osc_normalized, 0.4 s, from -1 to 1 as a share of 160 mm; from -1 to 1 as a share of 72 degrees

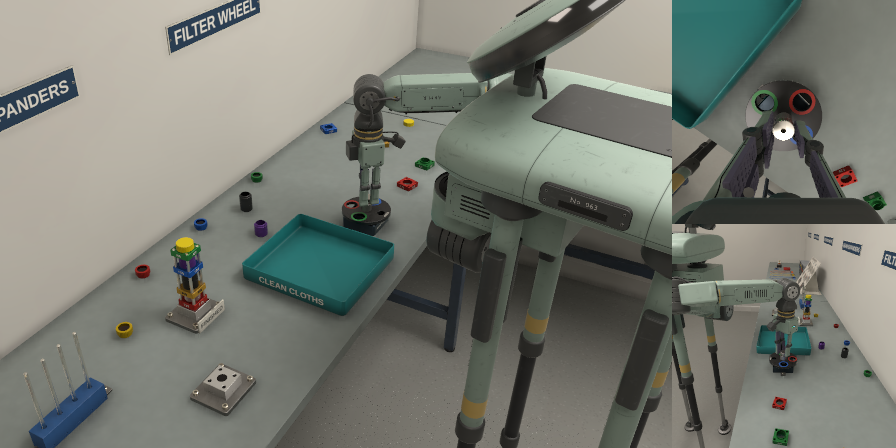R 549 -146 83, 0 0 -100, 79 -61 0, 26. Base. Camera -209 978 899, 50 -66 -55, -80 -60 0

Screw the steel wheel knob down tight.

[0.000, 0.000, 0.000, 0.000, 0.000, 0.330, 0.31, 0.000, 0.000, 0.000]
